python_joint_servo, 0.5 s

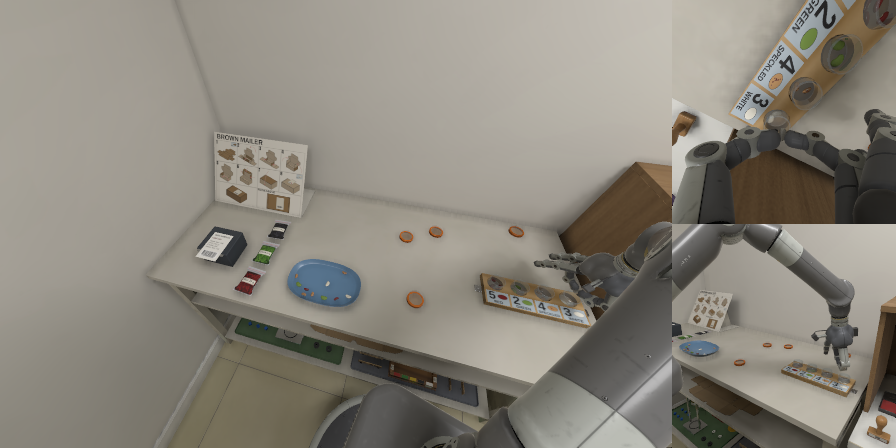R joints 18 40 -10 86 2 53 -99, 673 -263 85, 19 -1 -98, 63 77 12, 4, tips 0 -16 157, 30 109 168, 0 11 160, -30 110 168. Torso joints 695. Base. Camera 10 195 764, 60 33 -73, 48 -88 0
arm.servo_j([0.310, 0.696, -0.183, 1.506, 0.027, 0.922, -1.731])
arm.gripper.move(0.004)
arm.move_thumb(0.000, -0.016, 0.157)
arm.move_index(0.030, 0.109, 0.168)
arm.move_middle(0.000, 0.011, 0.160)
arm.move_ring(-0.030, 0.110, 0.168)
torso.move(0.695)
base.move(0.000, 0.000, 0.000)

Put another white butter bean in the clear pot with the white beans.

arm.servo_j([0.338, 0.776, -0.164, 1.467, 0.063, 0.841, -1.725])
arm.gripper.move(0.000)
arm.move_thumb(0.000, -0.013, 0.156)
arm.move_index(0.030, 0.104, 0.172)
arm.move_middle(0.000, 0.006, 0.158)
arm.move_ring(-0.030, 0.103, 0.172)
base.move(0.000, 0.000, 0.001)
